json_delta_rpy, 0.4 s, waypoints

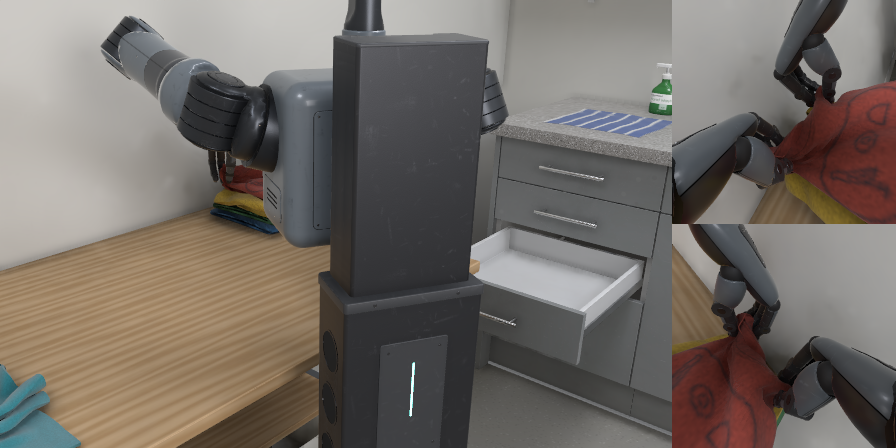R 765 -31 892, 3 3 -100, 67 74 4, 3, tips 15 32 124, 24 52 125, 6 52 126, -13 47 121. L 710 75 885, 5 -1 -100, -100 5 -5, 0, tips 19 -44 121, 25 -66 123, 6 -55 128, -13 -53 121. Base. Camera -982 421 1394, 88 -33 -34, -34 -94 2

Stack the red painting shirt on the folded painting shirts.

{"right": {"position": {"x": -0.8, "y": 3.0, "z": -4.8}, "grip": 0.00, "thumb": {"thumb_x": 8.3, "thumb_y": 42.9, "thumb_z": -22.0}, "index": {"index_x": -2.0, "index_y": -25.2, "index_z": -13.3}, "middle": {"middle_x": 0.0, "middle_y": -17.0, "middle_z": -9.7}, "ring": {"ring_x": -0.5, "ring_y": -0.2, "ring_z": 0.0}}, "left": {"position": {"x": -1.7, "y": 3.9, "z": -7.4}, "thumb": {"thumb_x": 3.9, "thumb_y": -32.5, "thumb_z": -20.0}, "index": {"index_x": -1.0, "index_y": 16.5, "index_z": -5.1}, "middle": {"middle_x": 0.0, "middle_y": 20.0, "middle_z": -11.0}, "ring": {"ring_x": -0.1, "ring_y": 0.1, "ring_z": 0.0}}, "base": {"forward": 0.1, "left": 0.0, "turn_left": 0.0}}
